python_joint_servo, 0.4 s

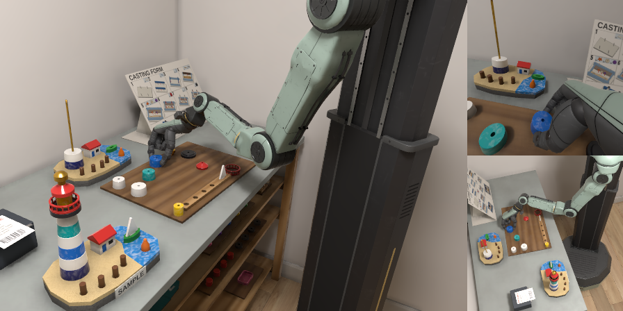R joints 89 17 82 30 -67 -9, 231 -590 35, 39 10 -91, 26 -97 0, 26, tips 19 24 149, 20 85 150, 8 52 85, -14 49 76. Torso joints 702. Base. Camera 692 549 634, -51 -74 -43, -84 54 6
arm.servo_j([1.548, 0.300, 1.432, 0.521, -1.174, -0.163])
arm.gripper.move(0.026)
arm.move_thumb(0.019, 0.024, 0.149)
arm.move_index(0.020, 0.085, 0.150)
arm.move_middle(0.008, 0.052, 0.085)
arm.move_ring(-0.014, 0.049, 0.076)
torso.move(0.702)
base.move(0.000, 0.000, 0.000)

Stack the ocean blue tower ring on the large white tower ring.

arm.servo_j([1.537, 0.319, 1.546, 0.492, -1.285, -0.085])
arm.gripper.move(0.011)
arm.move_thumb(0.020, 0.043, 0.145)
arm.move_index(0.023, 0.065, 0.145)
arm.move_middle(0.008, 0.052, 0.079)
arm.move_ring(-0.014, 0.050, 0.071)
